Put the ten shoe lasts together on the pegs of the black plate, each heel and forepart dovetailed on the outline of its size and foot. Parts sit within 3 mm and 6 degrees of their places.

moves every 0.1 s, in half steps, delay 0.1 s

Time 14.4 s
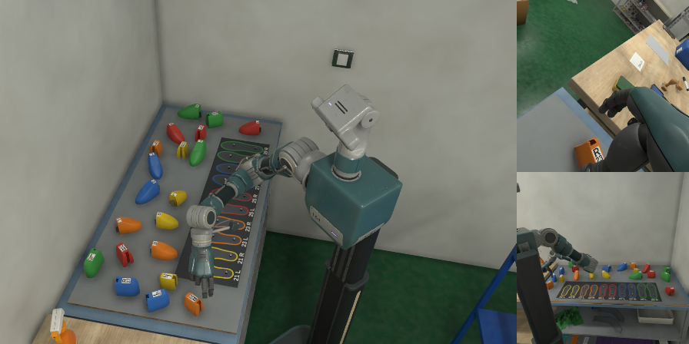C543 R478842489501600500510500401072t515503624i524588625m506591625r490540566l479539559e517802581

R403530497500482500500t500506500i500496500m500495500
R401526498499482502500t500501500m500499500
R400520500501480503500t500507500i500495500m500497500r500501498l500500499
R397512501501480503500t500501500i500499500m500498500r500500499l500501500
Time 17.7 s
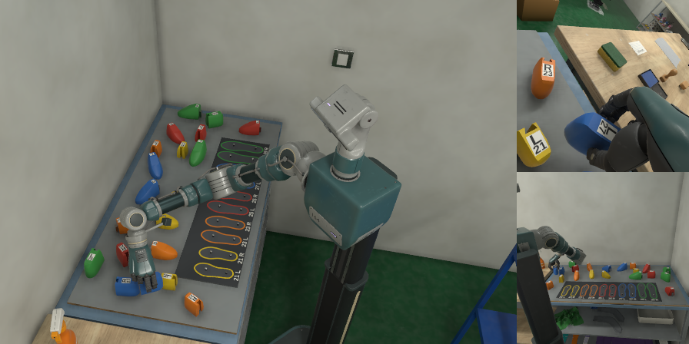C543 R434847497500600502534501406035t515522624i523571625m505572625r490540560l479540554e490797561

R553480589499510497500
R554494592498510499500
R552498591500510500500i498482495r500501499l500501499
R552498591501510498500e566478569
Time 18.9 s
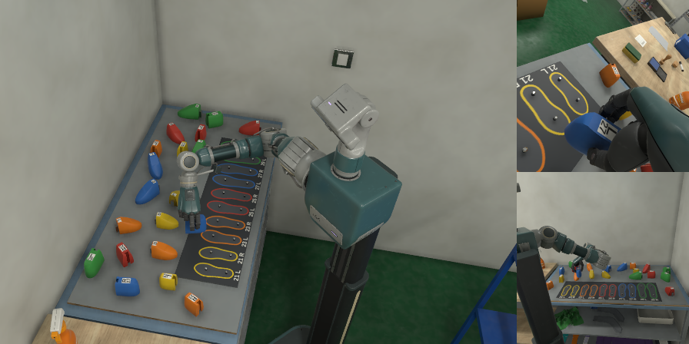C543 R466841556500600500513500401034t515522624i523571625m505572625r490542556l478542551e537786602

R550500591501510498500
R547500592501510498500e561504497
R550498591503508499500e555510490
R550500591502510501500
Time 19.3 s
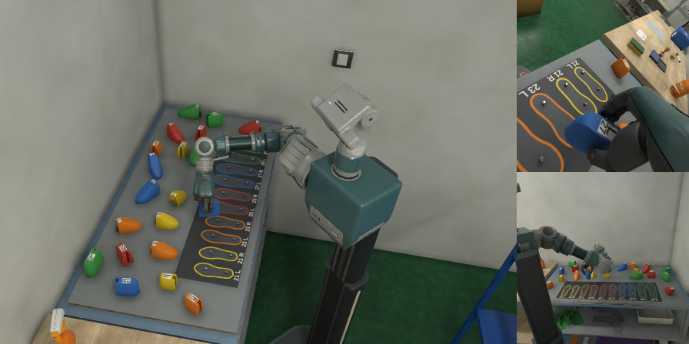C543 R478841577501600500506500400034t515522624i523571625m505572625r490542556l478542551e553785603

R550500591500510500500
R548500590501508498500
R548500590503508499500e524504494
R548498590503510499500e518506492
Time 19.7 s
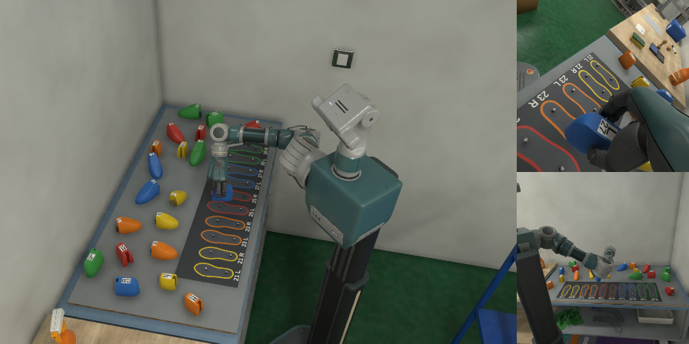C543 R489840597501600500499500400034t515522624i523571625m505572625r490542556l478542551e563784602

R549498588500510500500e512492502
R550500591501510498500
R548502590503510499500
R546508589503508499500
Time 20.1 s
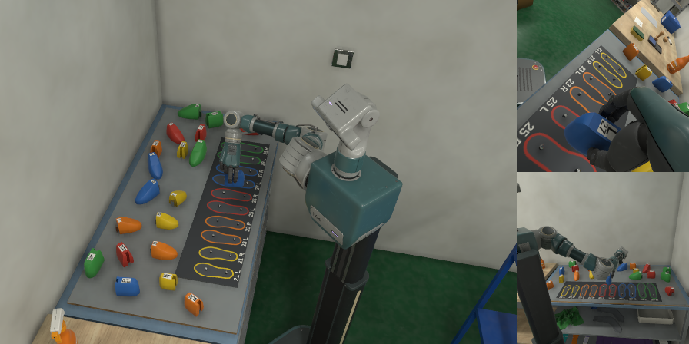C543 R500840617501600500491500400034t515522624i523571625m505572625r490542556l478542551e567783602

R544522582502508501500
R534550564502506501500
R521570542503504499500
R509568516t502534488r500501500
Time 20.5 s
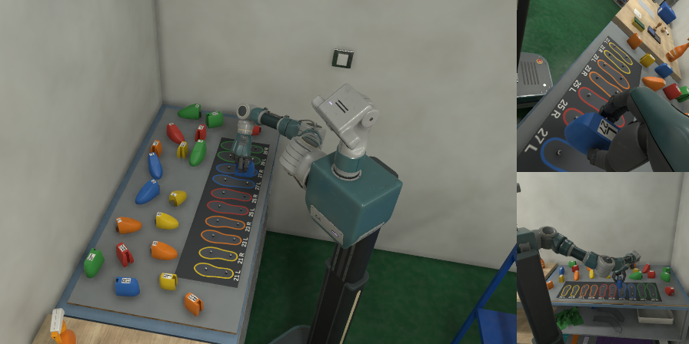C543 R510846635500600500485500401034t515522624i523571625m505572625r490542556l478542551e565781604

R500552500
R499526496
hold
hold
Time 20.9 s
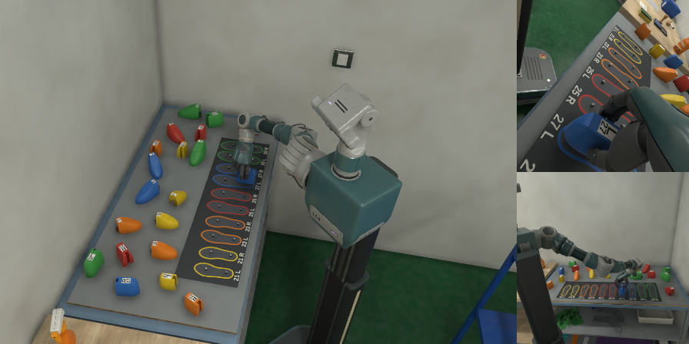C543 R511858638501600501484501401035t515522624i523571625m505572625r490543556l478542551e559784603

R499498496
hold
hold
R498496495
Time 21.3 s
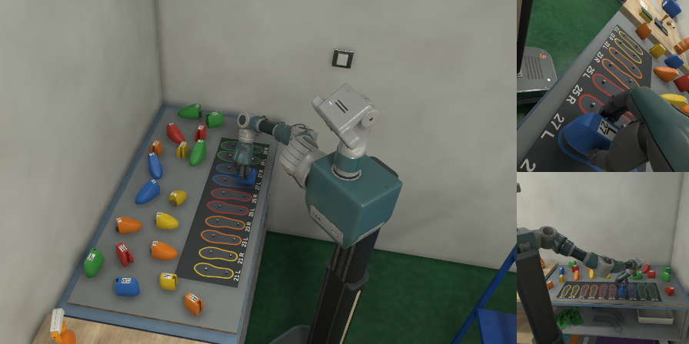C543 R511858638501600501484501401035t515522624i523571625m505572625r490543556l478542551e559784603

R496496494
hold
hold
R501498496
R500502500498498499500
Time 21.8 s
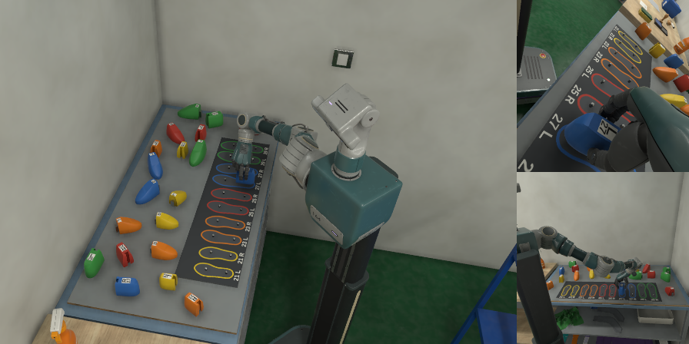C543 R511858638501600501485501401035t515522624i523571625m505572625r490543556l478542551e559784603

R499506502494494498500
R497510501
R499512497
R502512494
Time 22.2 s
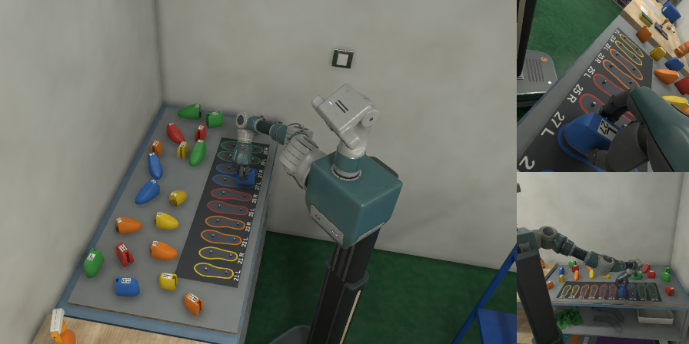C543 R510860638502600498487498401035t515522624i523571625m505572625r490543556l478542551e554784603

R502512494
R501510496
R499506497
hold
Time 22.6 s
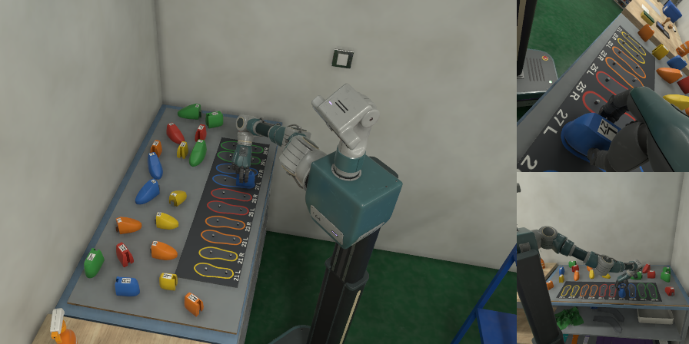C543 R511863638502600498487498401035t514522624i523571625m505572625r490543556l478542551e553785603

hold
hold
Rt500518495i499491498m500491497
Rt500499500i500499500m500499500
R499498496i500501500m500501500
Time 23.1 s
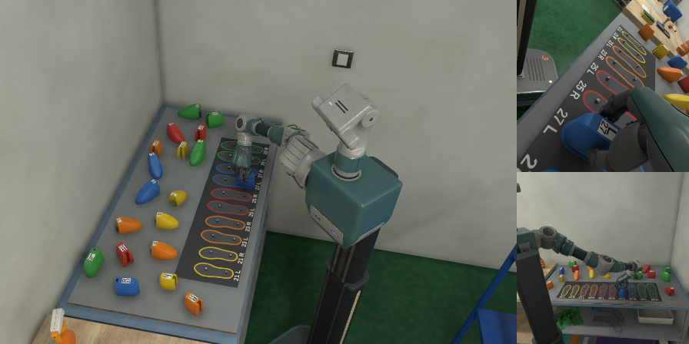C543 R511863638502600498487498401035t514522624i523571625m505572625r490543556l478542551e552785603

R499492496t500499500i500502500m500502500
R499468496t500499500i500502500m500502500
R496442492t500498500i500503500m500503500
R480430473500508500500t500493500i500506500m500506500r500498503l500499503
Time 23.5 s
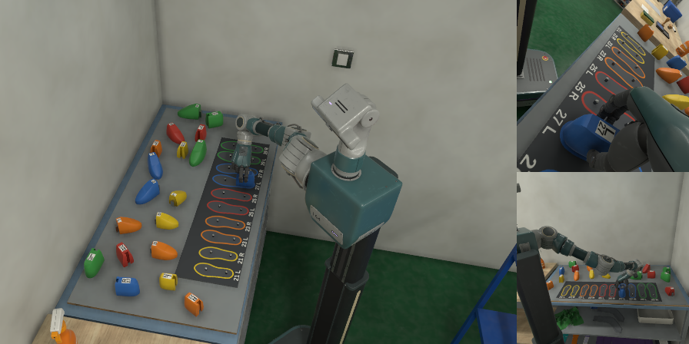C543 R510860638502600498487499401039t514519624i523573625m505574625r490543556l478542551e554784603

R457434454500518500500t501497500i500503500m501502500r500497504
R435456438500524500500t501493500i500507500m501506500r500498506l501498506
R424478430500526500500t501490500i500511500m501510500l501499503e502518488
R420492426500528500500t500487500i500514500m500513500l500500503e495524485
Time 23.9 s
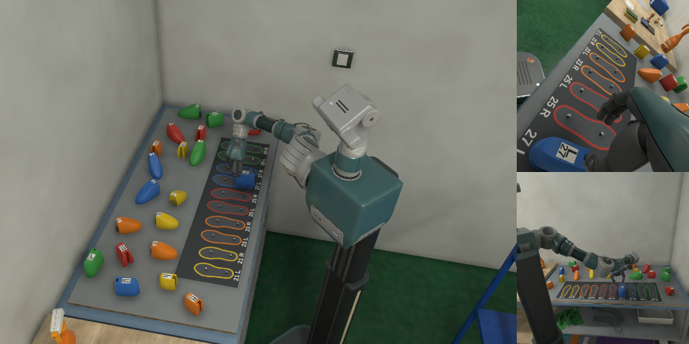C543 R502848631502600499476499403049t515514624i523578625m506579626r490540560l478540554e561784602

R421498424499530502500i500509500r500500502l500500502e489528483
R423500425499530502500r500500502e486532480
R425498426499528502500r500500502
R422498427499528502500r500500502l501500501
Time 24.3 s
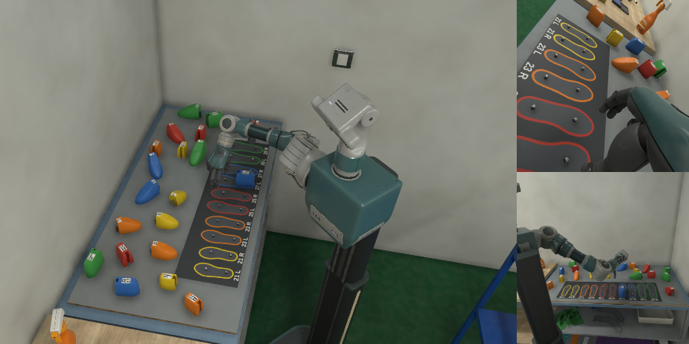C543 R484847615501600499456500410074t515502624i523591625m506591626r490540564l478540558e561790598

R420498426500528500500r500500502
R420500426500528500500
R422500427499530502500l500499501
R424498428499530502500
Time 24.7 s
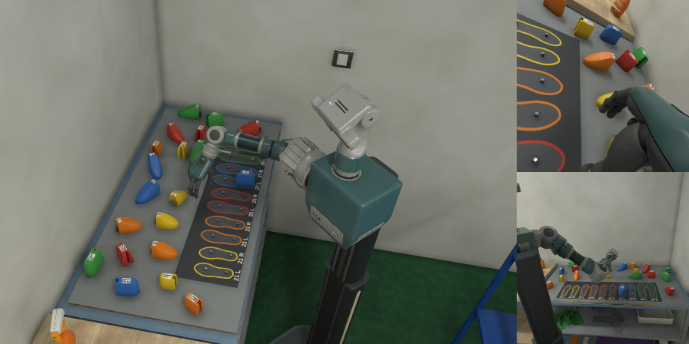C543 R467847600501600499438500422075t515501624i523591625m506592626r490540566l479540559e555796595

R424498428500528500500
R422498427502528501500
R422498427502528501500
R424498428500528500500
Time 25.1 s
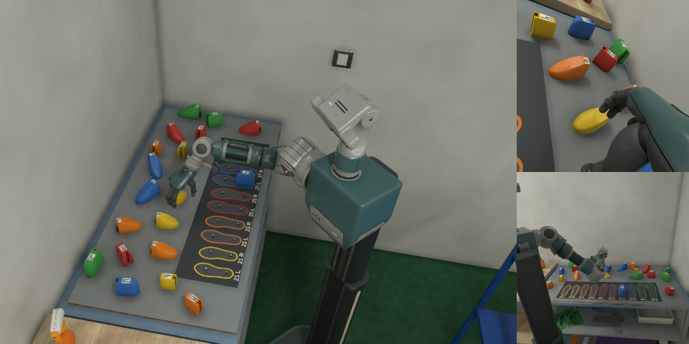C543 R450848585501600500422501437075t515501624i523591625m506592626r490540566l478539559e547801591

R424500428499528502500
R424498428499528502500
R424498428500530500500
R426498428500530500500
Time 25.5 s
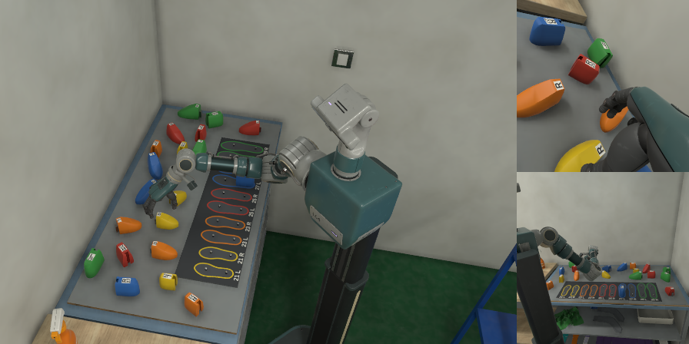C543 R432848569501600500411501455075t515501624i523591625m506592626r490540566l478539559e534805585

R426498428500528500500
R425498430500528500500
R424498430502528501500
R426498428501528503500e427510420
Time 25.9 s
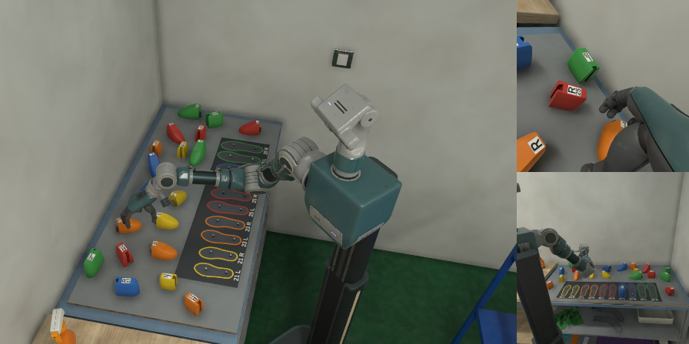C543 R415848554501600501403502476075t515501624i523591625m506592626r490540566l478539559e518808573

R426498428499528502500
R428498429500528500500
R427498431502530501500
R427502431502530501500
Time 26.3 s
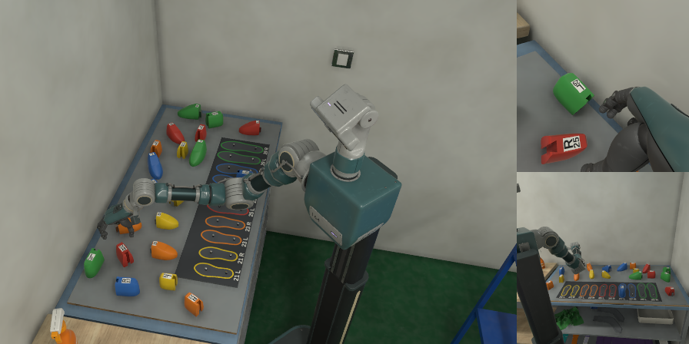C543 R398848539502600501400502497075t515501624i523591625m506592626r490540566l478539559e502809556

R430506434500528500500
R446514449500520500500
R467520467499512502500
R488514485499506502500
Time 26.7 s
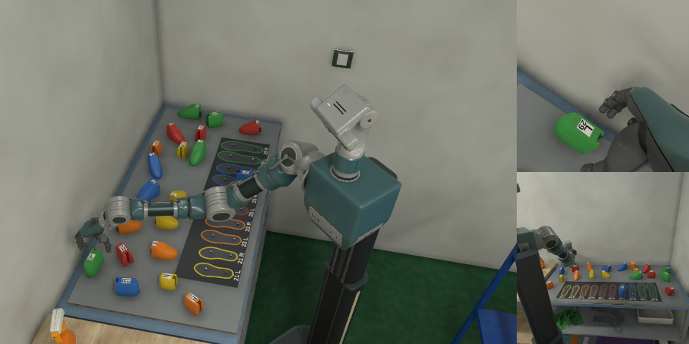C543 R382850525503600501401502517075t515501624i523591625m506592626r490540566l478539559e487802537

R499504496
hold
hold
hold
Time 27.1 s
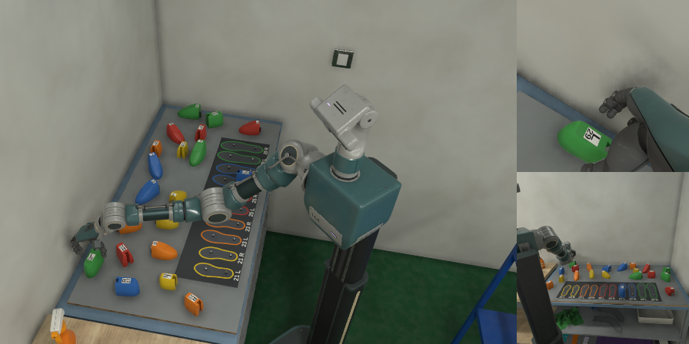C543 R380853523502600501402502519075t515501624i523591625m506592626r490540566l478539559e485800535

hold
R506498500
R509498503
hold
R506496502
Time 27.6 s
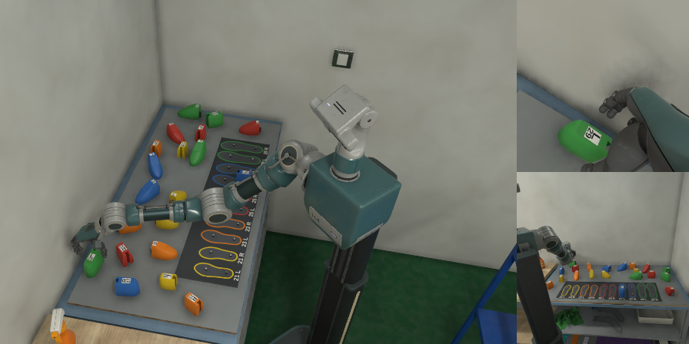C543 R381853524502600501402502519075t515501624i523591625m506592626r490540566l478539559e486800535

hold
hold
R504518499502506501500
R504540499502512501500
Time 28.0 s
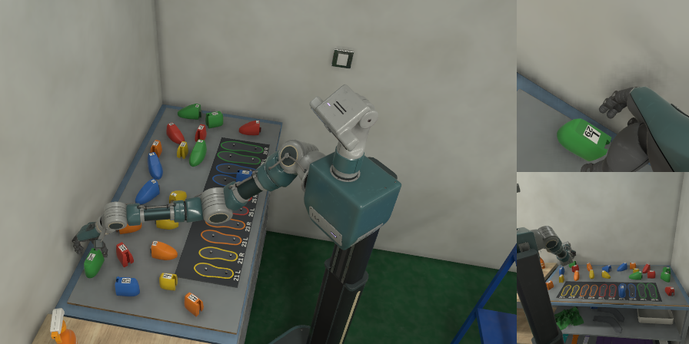C543 R381853524502600501402502519075t515501624i523591625m506592626r490540566l478539559e486801535

R503550497
R503546499t500503500i500498500m500497500
R504536501t500509500i500492500m500492500
R504522501t500512500i500488500m500488500
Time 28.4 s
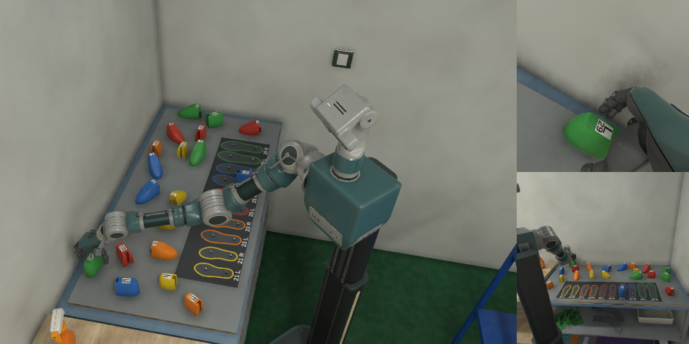C543 R381863524502600502403502524074t515502624i523591625m506591626r490540566l478539559e485800532

R504508499t500512500i500488500m500488500
Rt500511500i500488500m500488500
Rt500510500i500488500m500501500
Rt500509500i500488500
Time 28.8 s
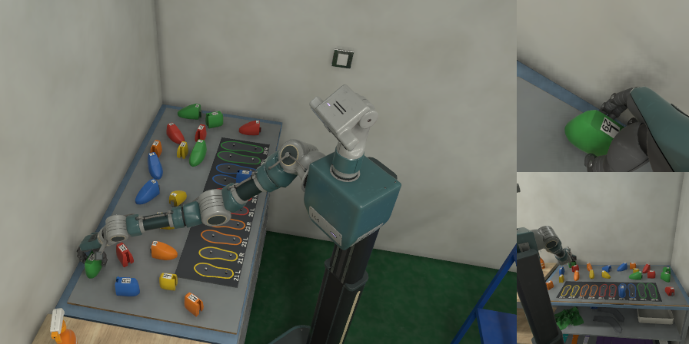C543 R381866524502600502403501524047t515515624i523577626m506578626r490540566l478539559e485799532

Rt500509500i500500499
Rt501506499i500496499m500491499r500500499
Rt503519495i499489497m500483497r500500497l501501498
Rt504529490i498480495m500479494
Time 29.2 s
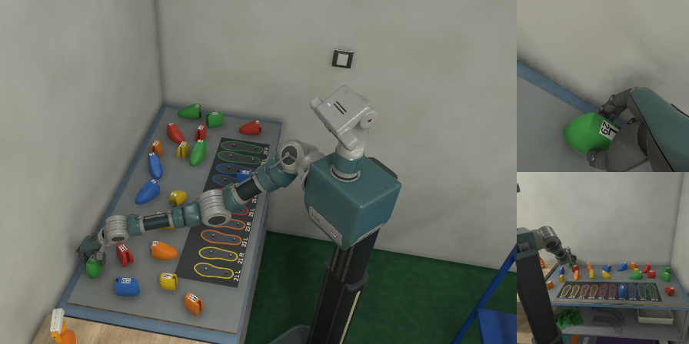C543 R381866524502600502403501524041t514521625i524574626m506580626r490540566l478539559e485799532

Rt504532489i497480495r500500497l501501497
R504498499t503534488i497479494m499483494r500500497
Rm499483495l500500498
Rr500500497l500500498
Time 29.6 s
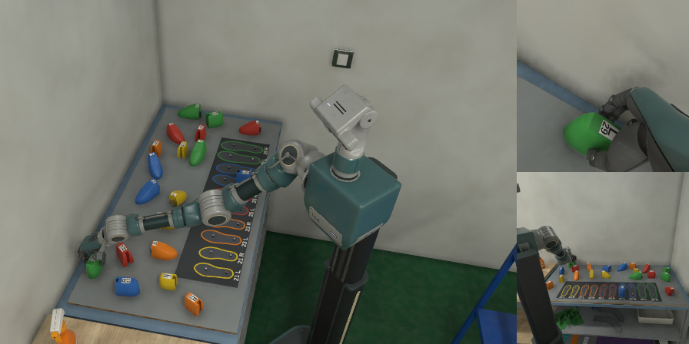C543 R381866524502600502403501524036t515522624i524572625m507573625r490540562l479540556e485799532

R504488499t504534488l500500498
R504470499
R504438499r500501497l500501498
R504408499
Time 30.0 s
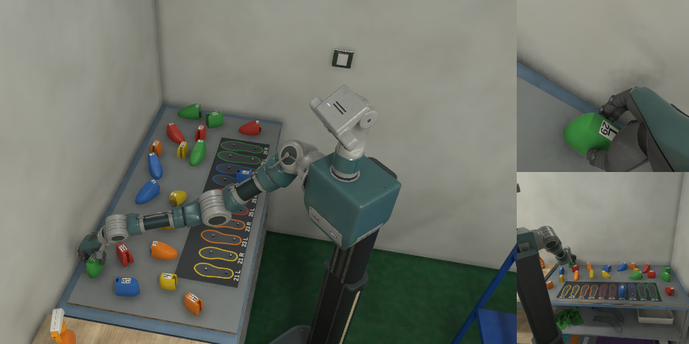C543 R381864524502600502403501524036t515522624i523572625m506573625r490540560l479540554e486800532

R521402508500492500500
R547416517500482500500r500501498l500501498
R571442526500472500500
R586468532500466500500
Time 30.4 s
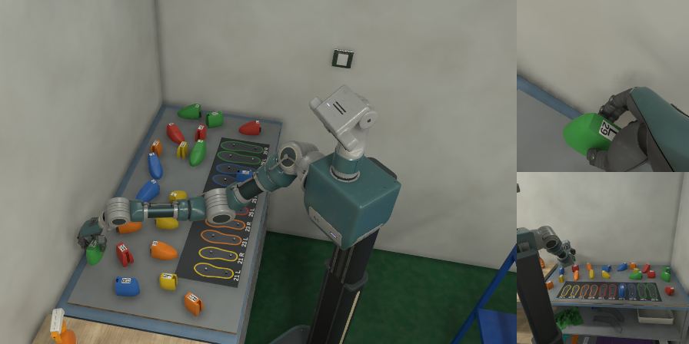C543 R385845525501600502402501518036t515521624i523572625m506573625r490541557l478541552e490804539

R589486535500464500500r500502499
R590496533500464500500
R590498533498464499500
R592500534498462499500
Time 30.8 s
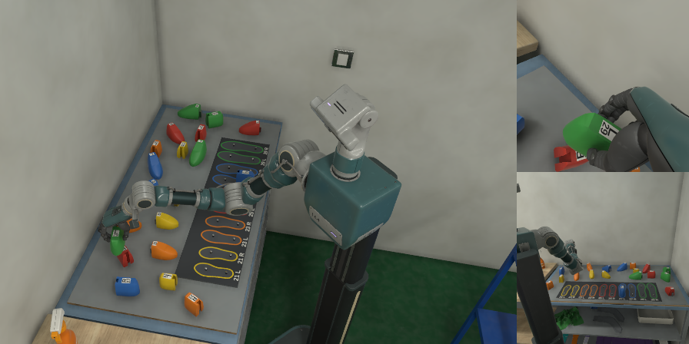C543 R404841532500600502400501493036t515521624i523572625m506573625r490543556l478542551e505811555

R591500535500462500500
R589500535501464498500
R589498535501464498500
R589498535498464499500
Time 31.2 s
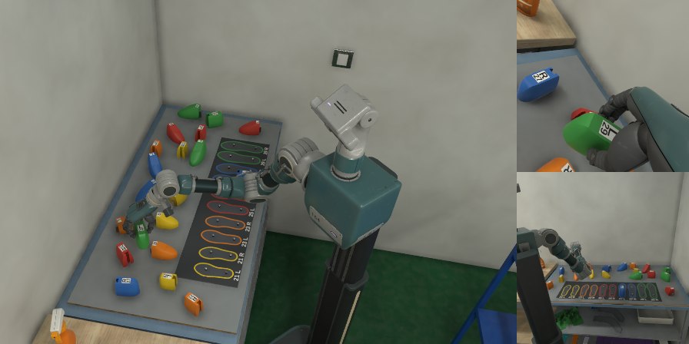C543 R423841540500600502406501465036t515521624i523572625m506573625r490543555l478542551e521812570

R589500535498464499500
R592500534500464500500
R592498534500464500500
R589498535500464500500e568476535
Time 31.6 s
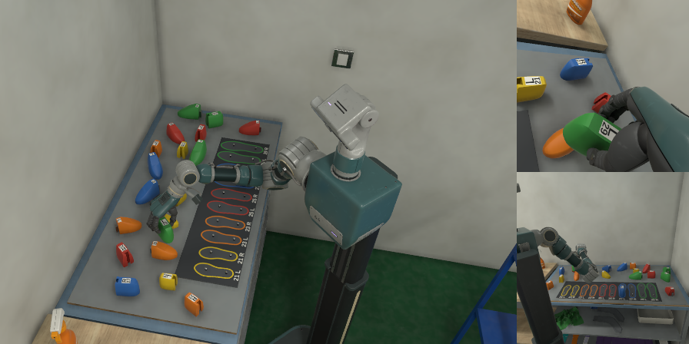C543 R442841547500600502419501441036t515521624i523572625m506573625r490543555l478542551e538808582

R589500535499464497500e566476528
R589500535499464497500
R588500534500464500500
R589500535500464500500
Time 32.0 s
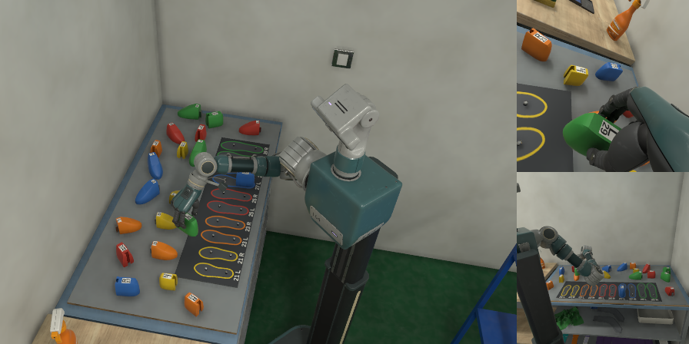C543 R462840554500600501438501421036t515521624i523572625m506573625r490543555l478542551e553802589

R589500535501464498500
R588500534501464498500
R588504532501464498500
R588506532501464498500e552486491
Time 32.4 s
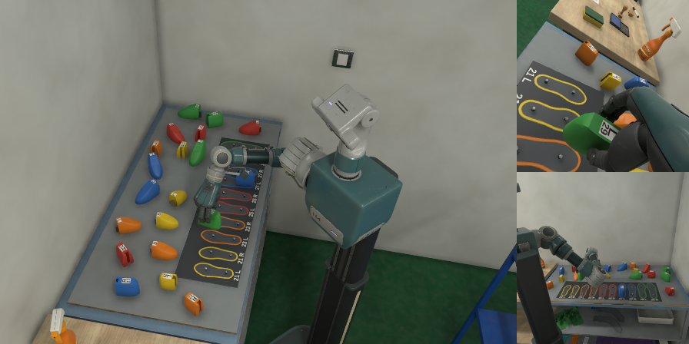C543 R481840562500600501462501407036t515521624i523572625m506573625r490543555l478542551e568794593

R574510529501470498500e544504480
R553518519500478500500e529502485
R529516508501488498500t502534487
R510508502501496498500
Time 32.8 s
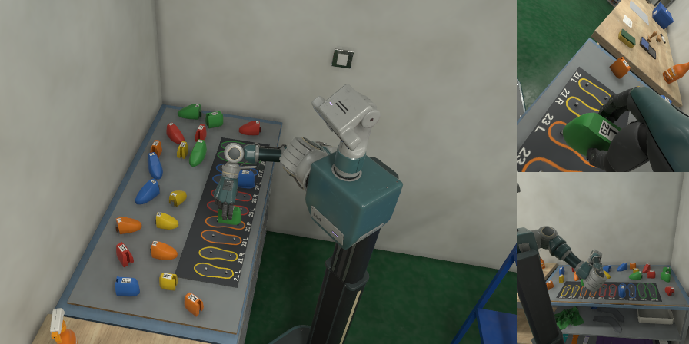C543 R497842568500600500484500401036t515521624i523572625m506573625r490543555l478542551e578793590

hold
hold
hold
hold
hold
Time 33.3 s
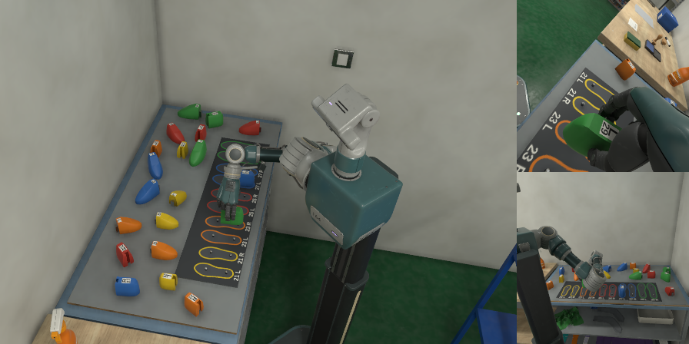C543 R499844569501600501486501401036t514521624i523571625m506573625r490543555l478542551e579792590

R498498495
hold
R497500497
hold
hold
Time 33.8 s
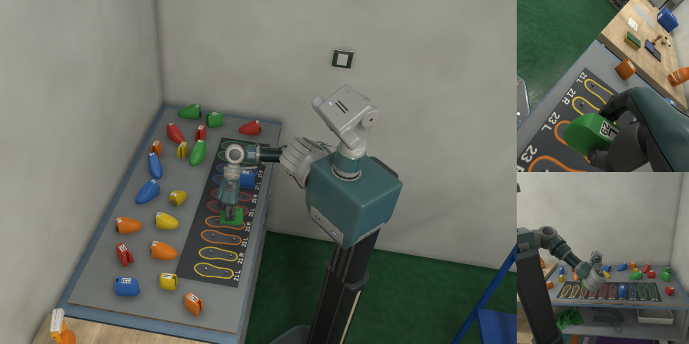C543 R498844568501600501485501401036t514521624i523571625m506573625r490543555l478542551e578792590

hold
B497497500
B491491500
Rt504534488 B484485499
